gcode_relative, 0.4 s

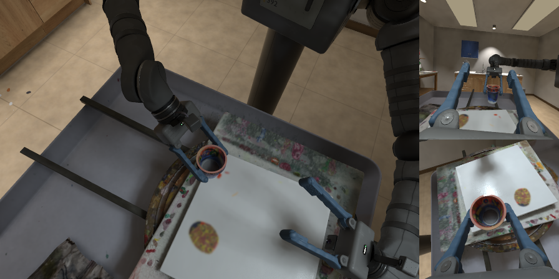R 601 93 295, -1 68 -73, 100 2 1, 70. L 612 301 412, 10 -92 39, -98 -15 -9, 96. Camera 798 213 887, -37 -24 -90, -60 80 3

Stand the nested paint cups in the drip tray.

T1 G91 G1 X-31.7 Y-92.5 Z-3.8 A-0.2 B-0.2 C2.9 S66.9
